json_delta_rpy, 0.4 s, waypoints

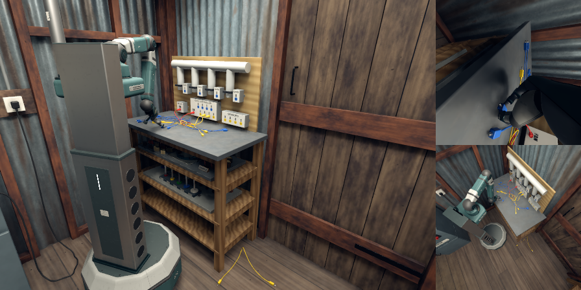R 482 17 865, 47 -49 -73, 63 77 -10, 3, tips 15 34 124, 16 59 126, 7 43 69. Base. Camera -915 -795 1325, 90 27 -35, 29 -96 1

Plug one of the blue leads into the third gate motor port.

{"arm": {"position": {"x": 7.2, "y": 7.8, "z": 0.5}, "rotation": {"roll": 18.8, "pitch": 15.8, "yaw": -21.9}, "grip": 0.00, "thumb": {"thumb_x": 0.7, "thumb_y": 3.2, "thumb_z": -0.7}, "index": {"index_x": 0.6, "index_y": -3.5, "index_z": -0.9}, "middle": {"middle_x": 0.0, "middle_y": 0.0, "middle_z": -1.1}}, "base": {"forward": 0.3, "left": 0.0, "turn_left": 0.0}}
